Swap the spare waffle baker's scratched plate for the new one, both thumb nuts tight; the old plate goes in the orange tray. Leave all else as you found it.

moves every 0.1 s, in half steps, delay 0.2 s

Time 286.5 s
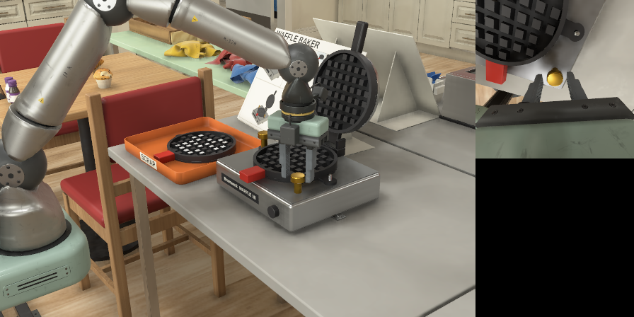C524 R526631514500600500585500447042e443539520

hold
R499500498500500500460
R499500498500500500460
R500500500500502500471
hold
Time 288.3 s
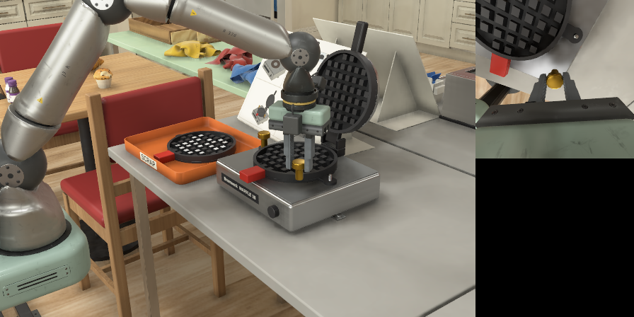C524 R528624515500600500592500461028e442538518

R522496510500442500500
R520496513502440499500
R522496510500440500500
R522496510500440500500
R522498510500440500500
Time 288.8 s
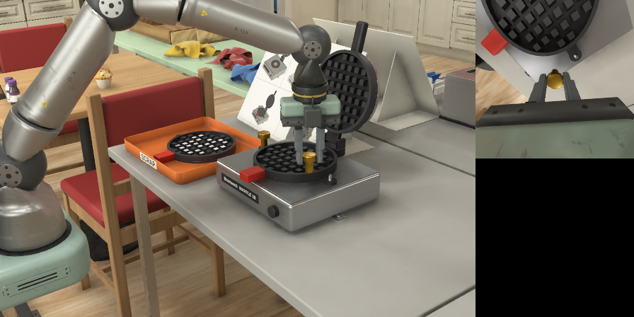C524 R534622518500600500598500521028e447541516

R522496510501440498500
R520496513502440499500
R522496510500438500500
R522496510500440500500
R517496510500446500500
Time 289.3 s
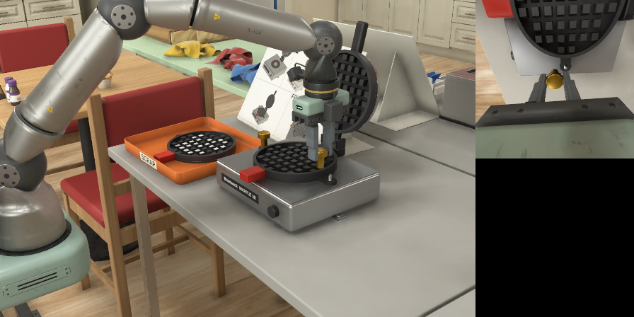C524 R539621521500600500574500567028e452546514

R517498508499454498500
R512498507500468500500
R507498504500482500500
R502498501500490500500
hold
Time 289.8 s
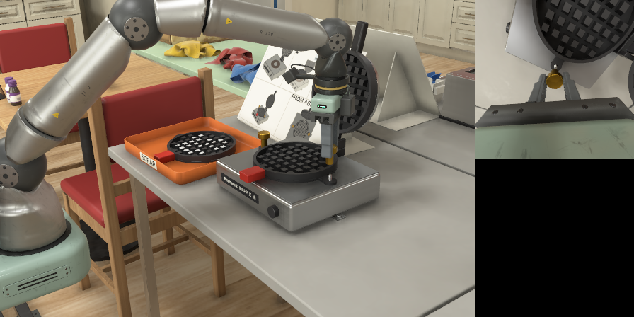C524 R544621523500600500540500592028e455549513

R500500500
hold
hold
R500504500
R500508500
R500516500
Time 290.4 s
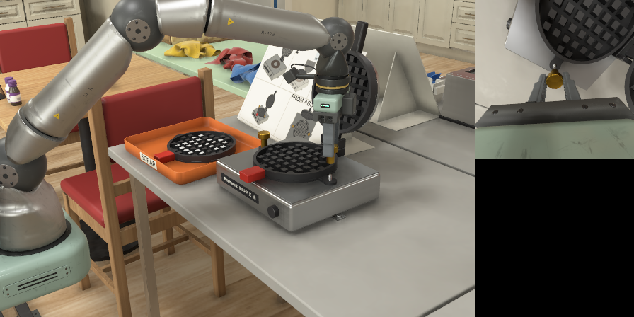C524 R544621523500600500537500593028e455549512

R500522500
R500524500
R500520500
R500516500
R500512500
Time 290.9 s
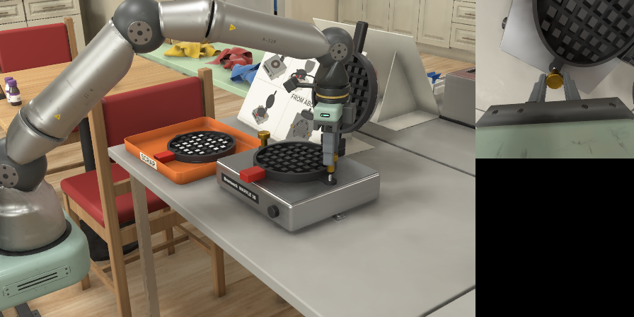C524 R544627523500600500537500593028e456550512

R500508500
R500504500
hold
hold
R500502500
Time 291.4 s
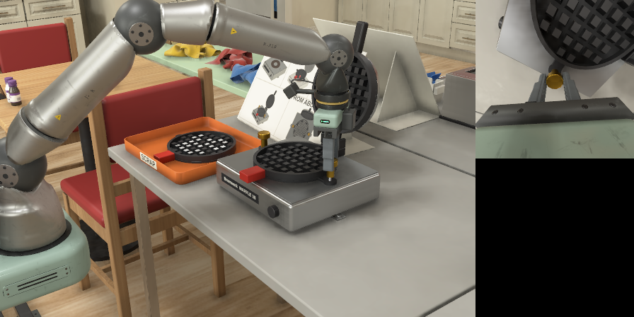C524 R544628523500600500537500593028e456551512

R500506500
R500508500
R500508500500508500500
R500504500500544500500
R500504500500582500500
R500504500500600500500e498498530
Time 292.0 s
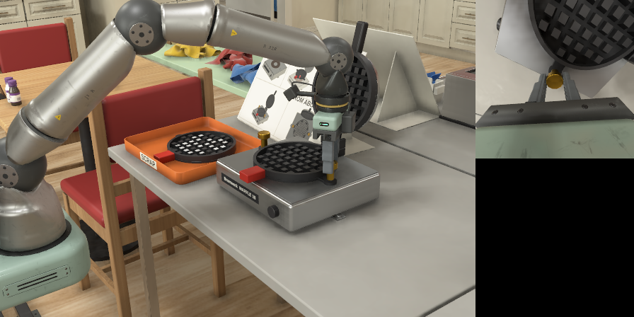C524 R544630523500600500550500586028e457551513

R500504500500604500500
R500504500500606500500
R500504500500606500500
R500504500500606500500
R500504500498604501500
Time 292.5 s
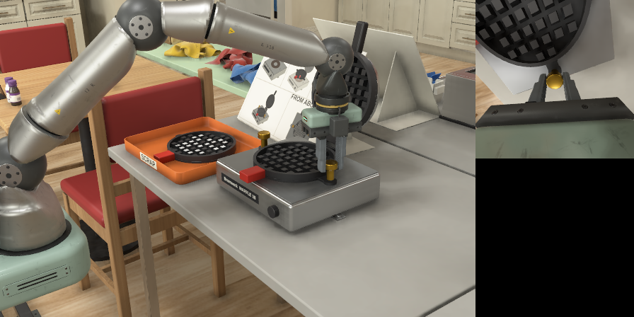C524 R544630523500600500600500507028e456550520

R500504500498604501500
R500504500500606500500
R500504500500606500500
R500504500500606500500
R500504500500604500500
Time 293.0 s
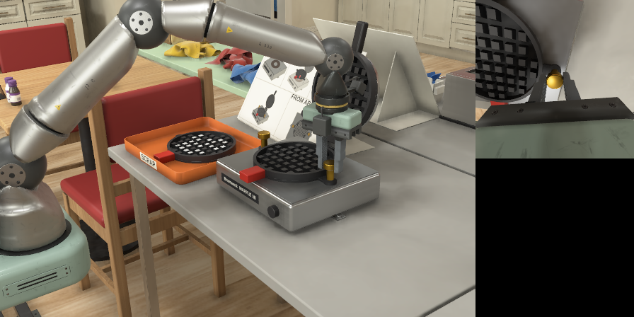C524 R544630523500600500561500420028e456551526

R500504500498604501500
R500504500498606501500
R500504500500606500500
R500504500500604500500e503512530
R500504500498604501500
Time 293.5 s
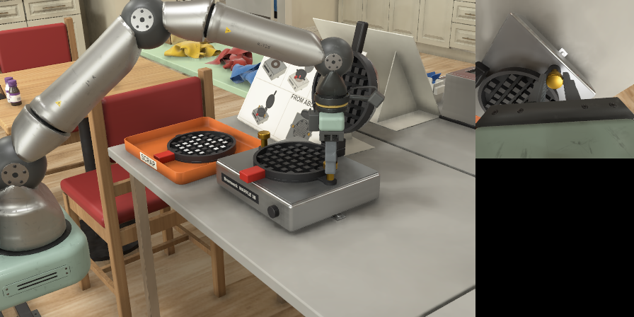C524 R544630523500600500466500406028e456552532

R500504500500606500500
R500504500500606500500
R500504500500604500500
R500504500500598500500
R500504500500562500500
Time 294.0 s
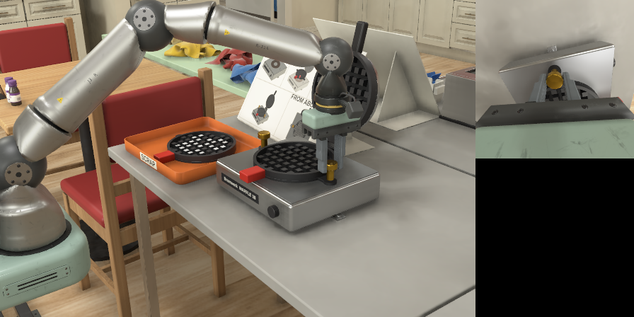C524 R544630523500600500403500476028e456555539

hold
hold
hold
R500500500
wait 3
R500500500500500500511
hold
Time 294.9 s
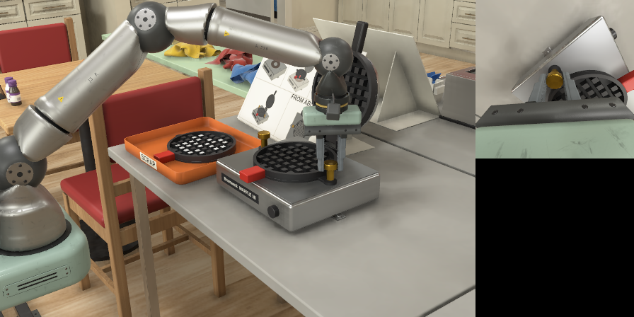C524 R544630523500600500400500503028e456556540

hold
hold
R500502500500484500500
R500502500500444500500
R500502500500410500500
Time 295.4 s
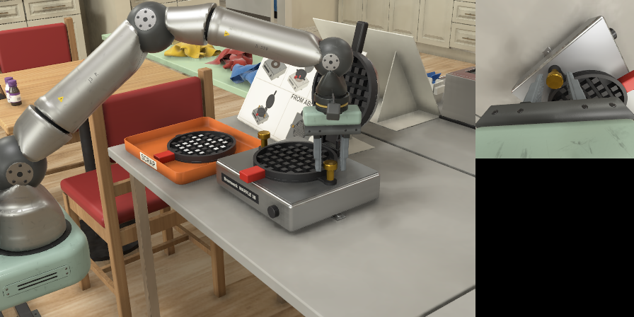C524 R544630523500600500400500498039e456556540

R500502500500398500500
R499500498500396500500
R500500500500396500500
R500500500500396500500
R502500499500398500500
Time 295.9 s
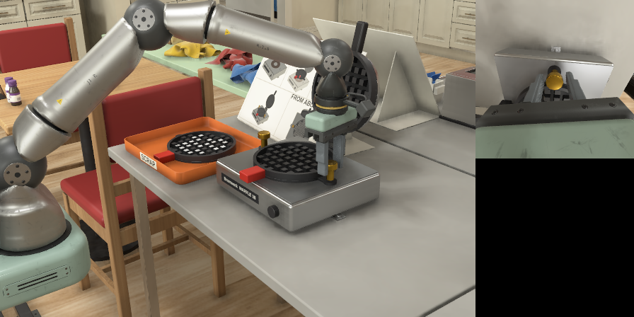C524 R544630523500600500442500419039e456553533

R500498500500398500500
R500498500500396500500
R500500500500396500500
R500500500500396500500
R500500500500396500500e500498485
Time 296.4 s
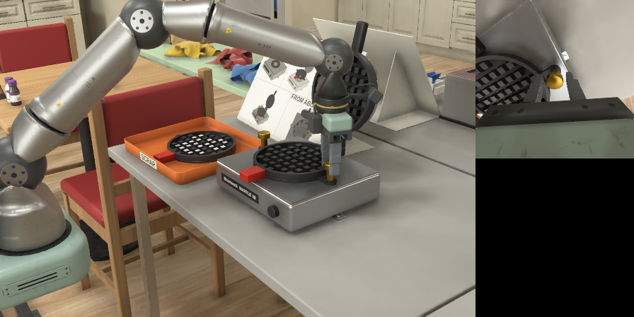C524 R544630523500600500536500407039e456551527

R500500500500396500500
R500500500500396500500
R500498500500396500500
R500500500500396500500
R500500500500398500500
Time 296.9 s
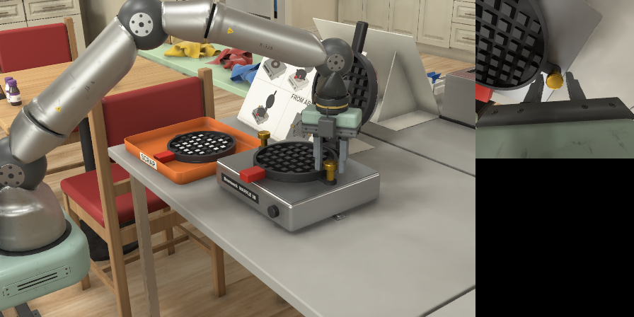C524 R544630523500600500599500489039e456551521

R500500500500398500500
R500500500500396500500
R500500500500396500500
R500500500500396500500
R500500500502412499500
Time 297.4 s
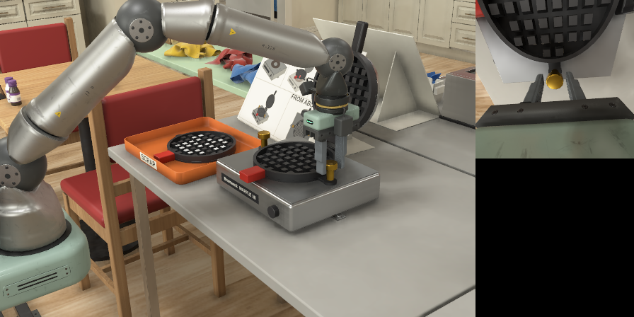C524 R544630523500600499564500577039e456551515

R500500500502454499500
R500500500500488500500
hold
R500500500500500500461
hold
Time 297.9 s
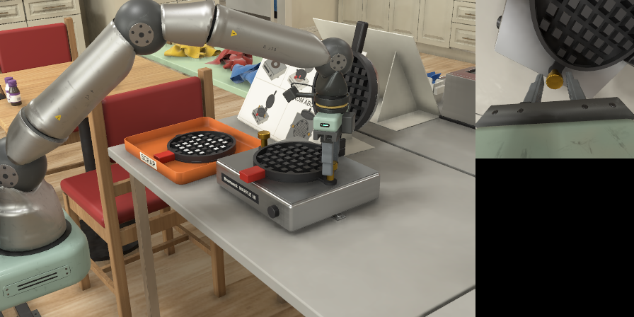C524 R544630523500600500537500593039e457551512

hold
hold
R500500500500518500500
R500500500500558500500
R500500500500590500500
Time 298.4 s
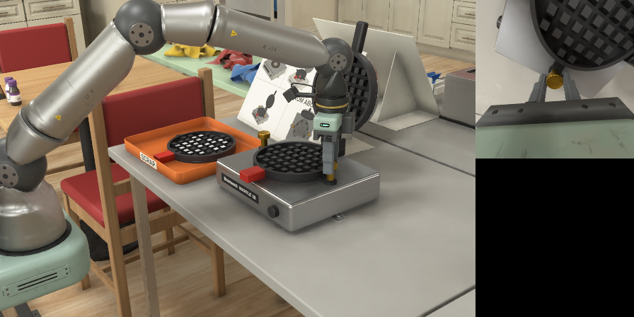C524 R544630523500600500548500588028e457551512

R500500500500602500500
R500500500500604500500
R500500500500604500500
R500500500500604500500
R500500500500604500500
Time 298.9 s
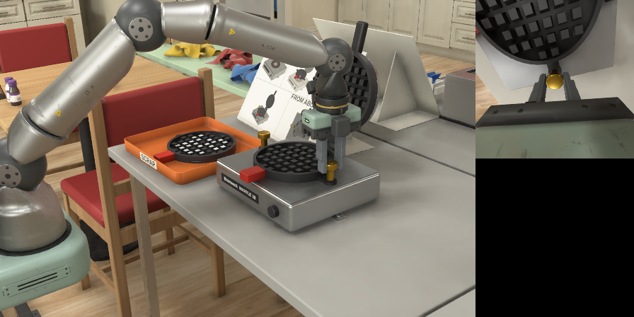C524 R544630523500600500598500520028e456550518

R500500500500604500500e500502529
R500500500500604500500
R500500500500604500500
R500500500500602500500
R500500500498602501500
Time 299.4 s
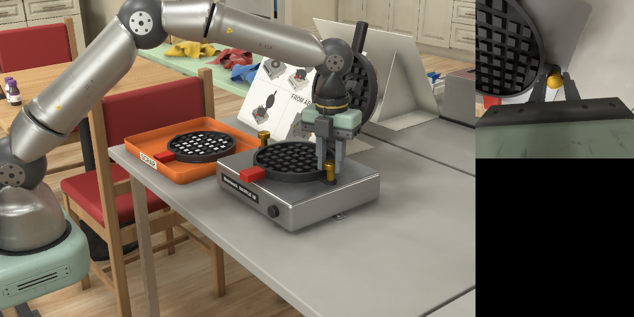C524 R544630523500600500570500429028e456551525

R500500500500604500500
R500500500500604500500
R500500500500604500500
R500500500500604500500
R500500500500604500500
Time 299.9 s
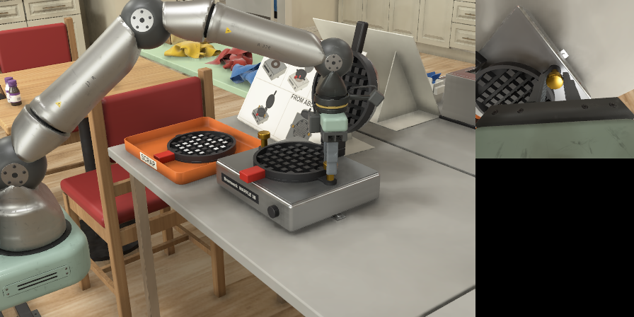C524 R544630523500600500479500402028e456552531

R500500500500604500500
R500500500500604500500e502512529
R500500500500604500500
R500500500500604500500
R500500500500586500500
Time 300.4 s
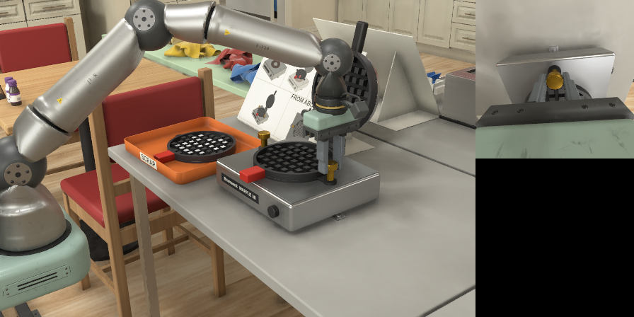C524 R544630523500600500407500464028e456555538

R500500500500546500500
hold
hold
R500500500500500500511
hold
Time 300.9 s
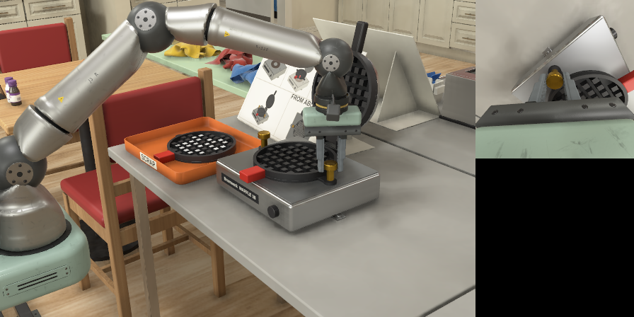C524 R544630523500600500400500503028e456556540

hold
hold
R499500498500498500500
R499500498500464500500
R500500500500422500500
R500500500500402500500
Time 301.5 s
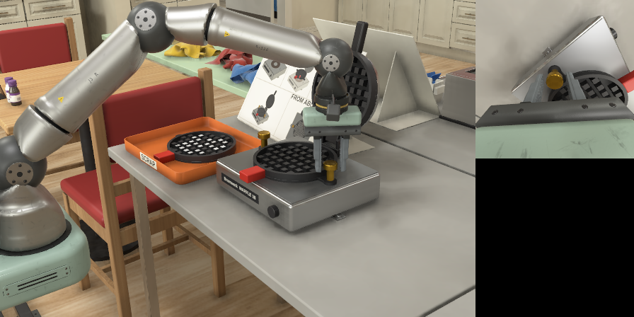C524 R544630523500600500400500499039e456556539

R502500499500396500500
R500500500500396500500
R500498500500396500500
R500498500500396500500
R500500500500396500500e500496485
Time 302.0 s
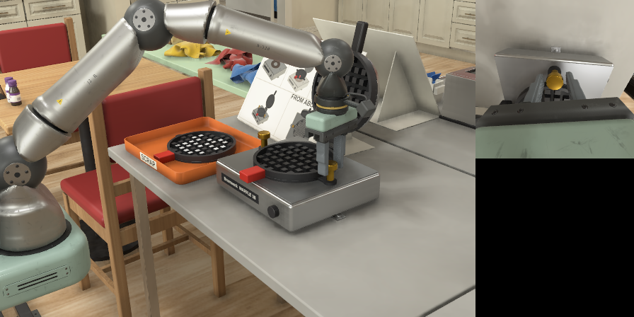C524 R544630523500600500442500419039e456553532

R500500500500398500500
R500500500500396500500
R499500498500396500500
R500500500500396500500
R500500500500396500500
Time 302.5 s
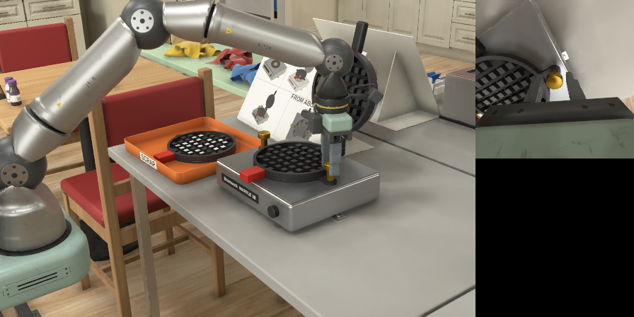C524 R544630523500600500536500407039e456551527

R500500500500398500500
R500500500500398500500
R500500500500396500500
R500500500500396500500
R500500500500396500500
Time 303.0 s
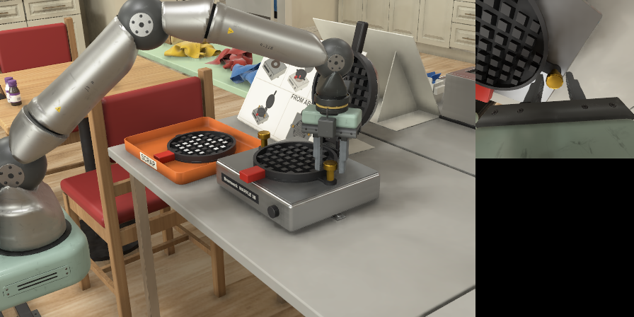C524 R544630523500600500599500489039e456551520

R500500500500396500500
R500500500500396500500
R500500500500396500500
R500500500502400499500
R500500500502432499500
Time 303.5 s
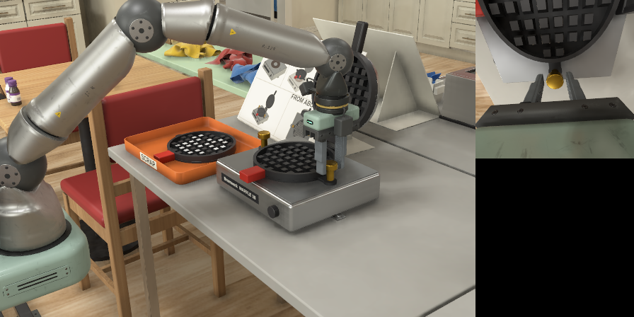C524 R544630523500600499563501577039e457551514

R500500500500474500500
hold
R500500500500500500461
hold
hold
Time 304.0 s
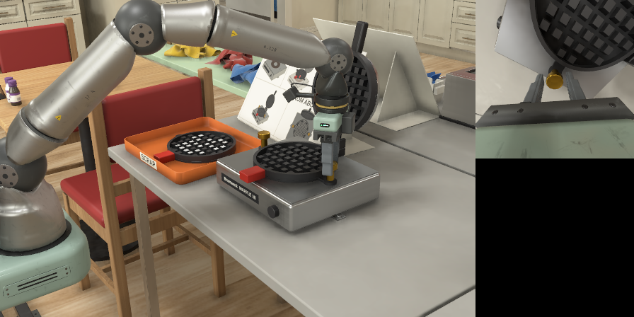C524 R544630523500600500537500593030e457551512

hold
R500500500500504500500
R500500500500536500500
R500500500500578500500
R500500500500600500500
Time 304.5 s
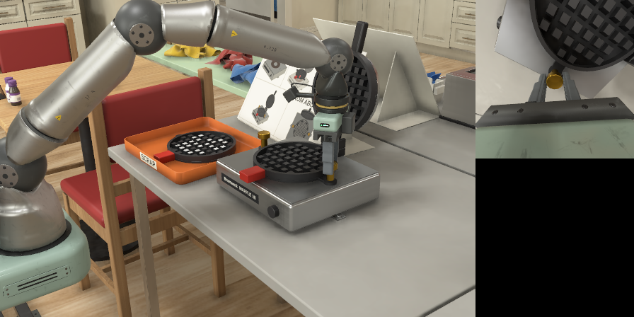C524 R544630523500600500541500591028e457551512

R500500500500602500500e498498530
R500500500500604500500
R500500500500604500500
R500500500500604500500
R500500500500604500500
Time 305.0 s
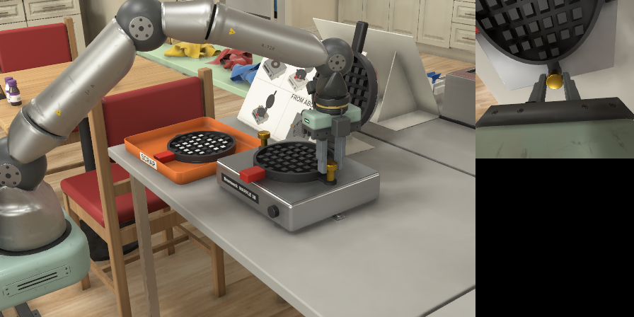C524 R544630523500600500598500520028e456550519

R500500500500604500500
R500500500498604501500
R500500500498604501500
R500500500500604500500
R500500500500602500500
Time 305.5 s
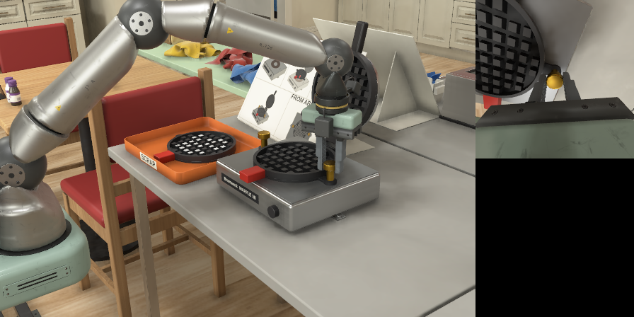C524 R544630523500600500570500429028e456551525

R500500500500604500500
R500500500500604500500
R500500500500604500500
R500500500500604500500e500510529
R500500500500604500500
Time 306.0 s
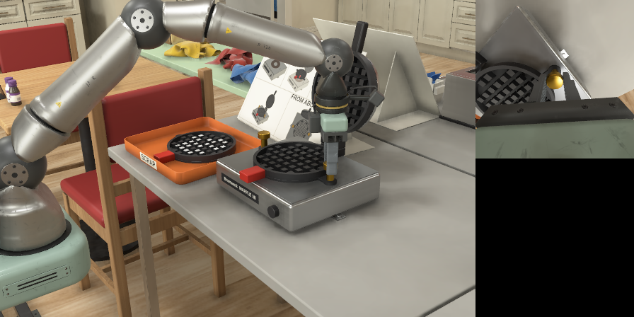C524 R544630523500600500479500402028e456552531

R500500500498604501500
R500500500498602501500
R500500500498602501500
R500500500500602500500
R500500500500568500500
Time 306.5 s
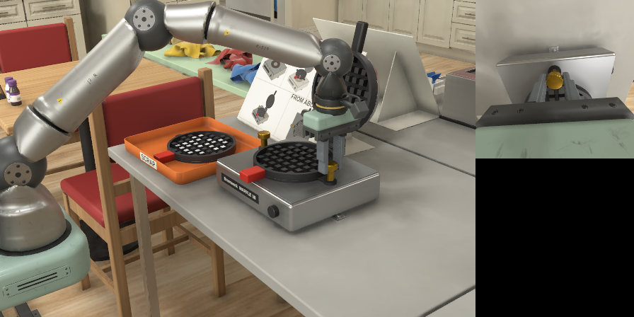C524 R544630523500600500404500473028e456555538

R500500500498526501500
hold
hold
R500500500500500500511
hold
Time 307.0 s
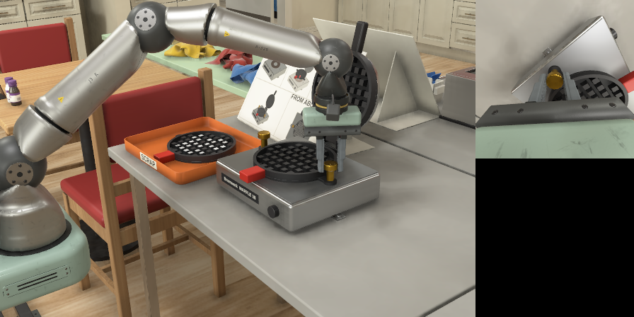C524 R544630523500600500400500503028e456556540

hold
hold
R500500500500496500500
R500500500500464500500
R499500498501424502500
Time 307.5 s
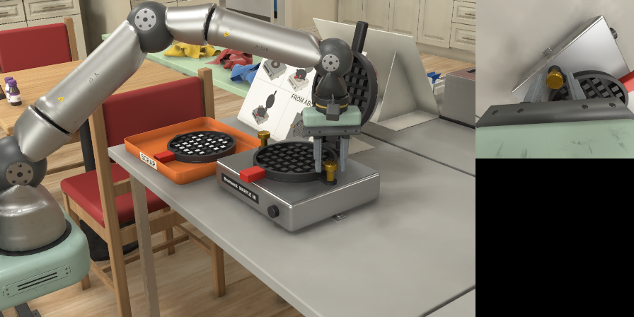C524 R544630523500600500400500502039e456556540

R499500498501402502500
R502500499500396500500
R500500500500396500500
R500500500500396500500e499492484
R500500500500396500500
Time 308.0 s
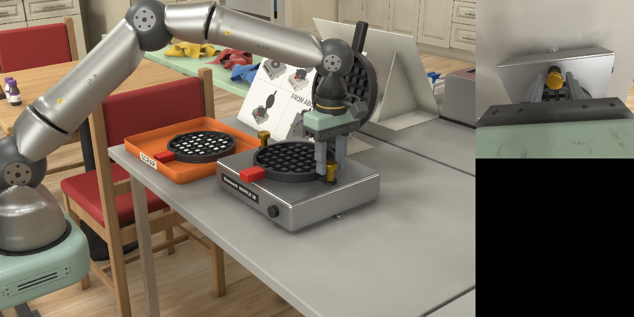C524 R544630523500600500427500432039e456554534

R501500502500396500500
R500500500500396500500
R500500500500396500500
R500500500501398502500
R500500500501398502500
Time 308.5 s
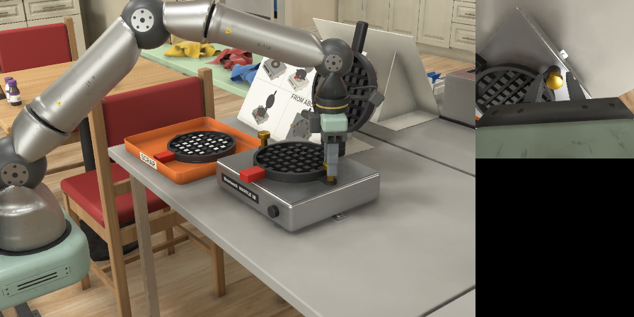C524 R544630523500600500517500402039e456552528

R500500500500396500500
R500498500500396500500
R500500500500396500500
R500500500500396500500
R500500500500396500500
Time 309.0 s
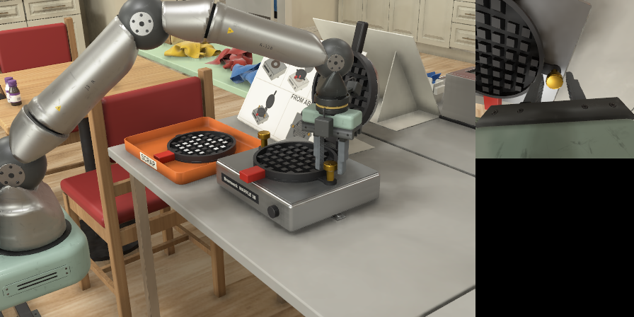C524 R544630523500600500592500460039e456551521

R500500500502398499500
R500500500502398499500e501500483
R500500500500396500500
R501500502500396500500
R500500500500400500500
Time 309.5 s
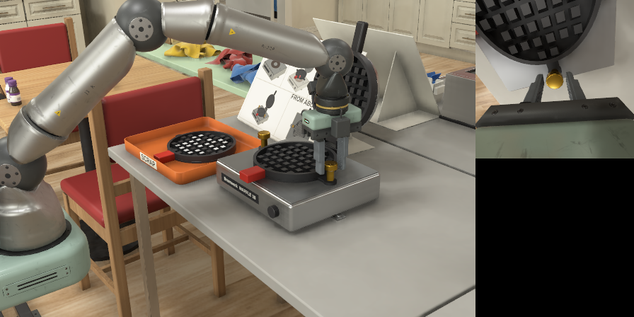C524 R544630523500600500578500563039e456551516

R500500500500432500500
R500500500500474500500
hold
R500500500500500500461
hold
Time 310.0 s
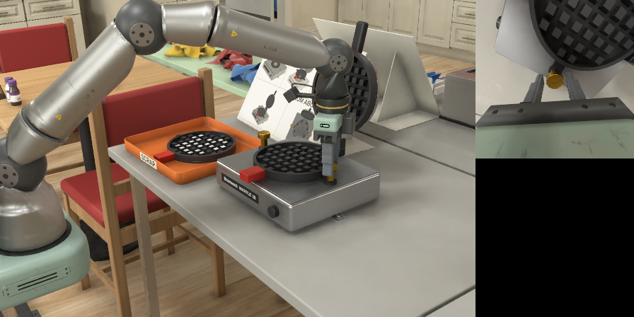C524 R544630523500600500537500593039e457551512

hold
hold
R500500500500504500500
R500500500500536500500
R500500500500576500500
R500500500500598500500
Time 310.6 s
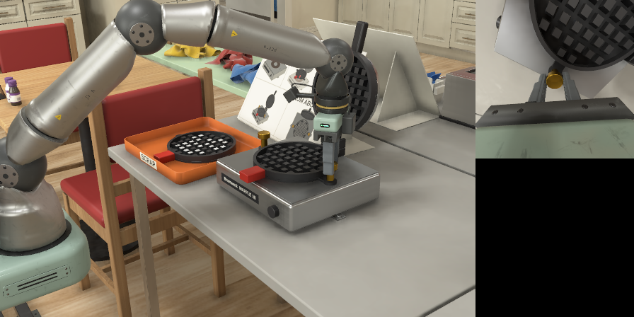C524 R544630523500600500542500591028e457551513

R500500500500604500500
R500500500500604500500
R500500500500604500500
R500500500500604500500
R500500500500604500500
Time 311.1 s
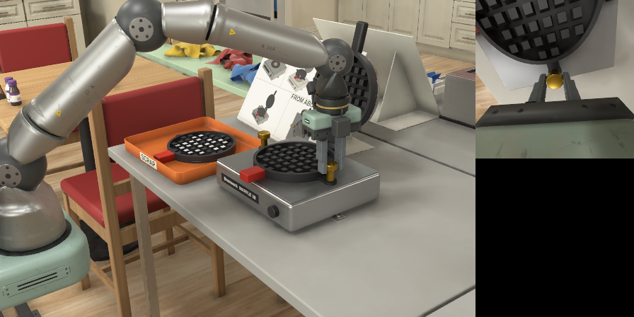C524 R544630523500600500598500520028e456551519

R500500500500604500500
R500500500500604500500
R500500500498604501500
R502500499498604501500
R502500499500602500500e501506531
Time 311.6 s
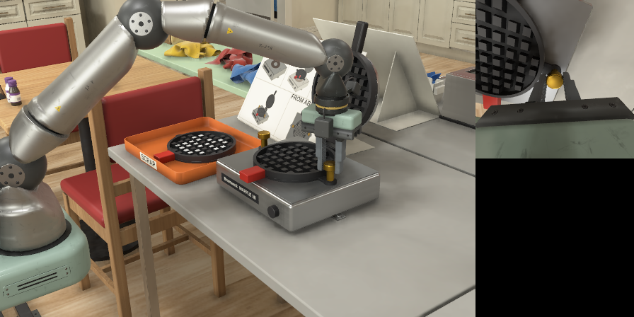C524 R544630523500600500563500422028e456551525

R502500499500604500500
R502500499500604500500
R502500499500604500500
R502500499498604501500
R502500499498604501500
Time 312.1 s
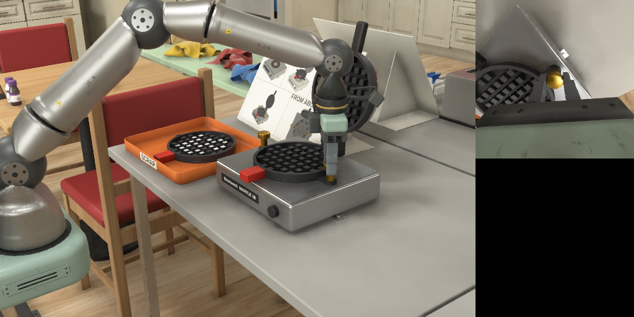C524 R544631523500600500479500402028e456553532

R501500498498604499500
R501500498498604499500
R501500498498604501500
R501500498500600500500
R501500498498568501500
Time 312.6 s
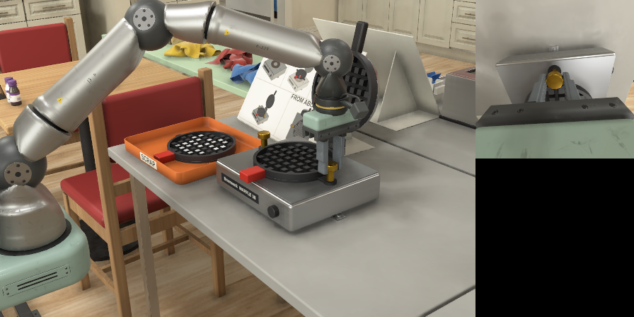C524 R544631523500600500404500473028e456555538

R501500498498526501500
hold
R499500498500500500500
hold
R501500498500500500511
hold
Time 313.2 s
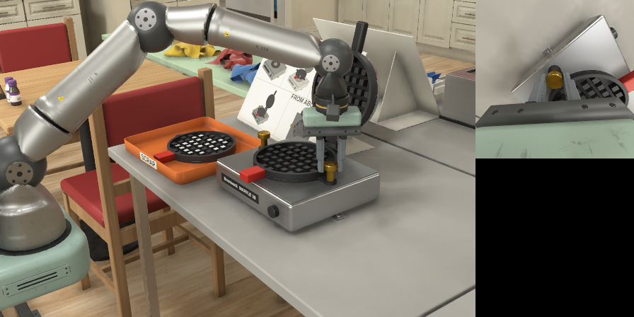C524 R544631523500600500400500504028e456556540

R500500500500496500500
R499500502500462500500
R498500501500422500500
R499500498500402500500
R500500500500396500500e501494481
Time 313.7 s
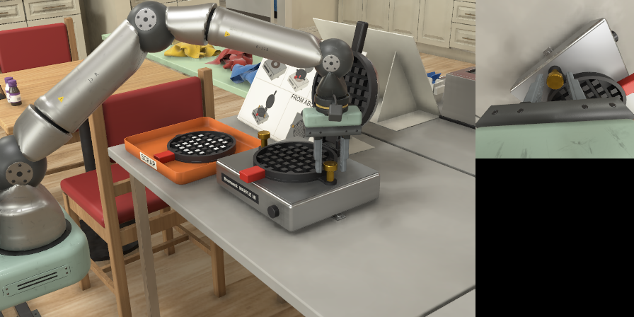C524 R544631523500600500403500475039e456555538

R500500500500396500500
R500500500500396500500
R500500500500396500500
R501500502500396500500
R500500500500396500500
